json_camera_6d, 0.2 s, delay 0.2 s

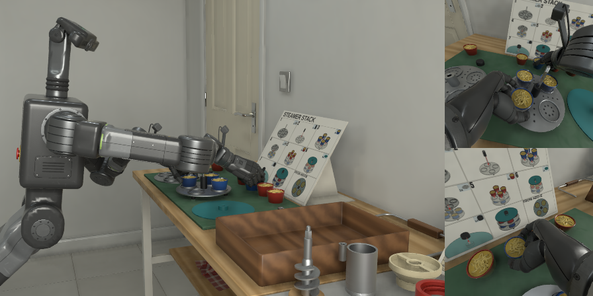R 106 115 1672, 26 64 73, 92 6 -38, 34, tips 15 12 124, 15 79 125, 6 43 72, -10 40 64, -21 39 58. L -120 103 1654, 52 79 -34, -67 13 -73, 39, tips 15 -10 125, 15 -84 125, 6 -45 63, -10 -43 56, -22 -42 51. Base. Camera 443, 0 -99 -17
{"right": {"position": [0.106, 0.115, 1.672], "rotation": [0.287, -0.769, 0.571, 0.922, 0.060, -0.382], "gripper": 0.034, "thumb": [0.015, 0.012, 0.124], "index": [0.015, 0.079, 0.125], "middle": [0.006, 0.043, 0.072], "ring": [-0.010, 0.040, 0.064], "little": [-0.021, 0.039, 0.058]}, "left": {"position": [-0.120, 0.103, 1.654], "rotation": [0.531, -0.606, -0.592, -0.670, 0.128, -0.731], "gripper": 0.039, "thumb": [0.015, -0.010, 0.125], "index": [0.015, -0.084, 0.125], "middle": [0.006, -0.045, 0.063], "ring": [-0.010, -0.043, 0.056], "little": [-0.022, -0.042, 0.051]}, "base": [0.000, 0.000, 0.000]}

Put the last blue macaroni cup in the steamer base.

{"right": {"position": [0.105, 0.109, 1.671], "rotation": [0.282, -0.769, 0.574, 0.926, 0.060, -0.373], "gripper": 0.018, "thumb": [0.015, 0.026, 0.123], "index": [0.016, 0.065, 0.124], "middle": [0.006, 0.043, 0.068], "ring": [-0.010, 0.040, 0.061], "little": [-0.020, 0.040, 0.055]}, "left": {"position": [-0.123, 0.098, 1.656], "rotation": [0.531, -0.606, -0.592, -0.670, 0.128, -0.731], "gripper": 0.044, "thumb": [0.015, -0.006, 0.125], "index": [0.015, -0.087, 0.125], "middle": [0.006, -0.043, 0.072], "ring": [-0.010, -0.041, 0.065], "little": [-0.021, -0.039, 0.058]}, "base": [0.000, 0.000, 0.000]}
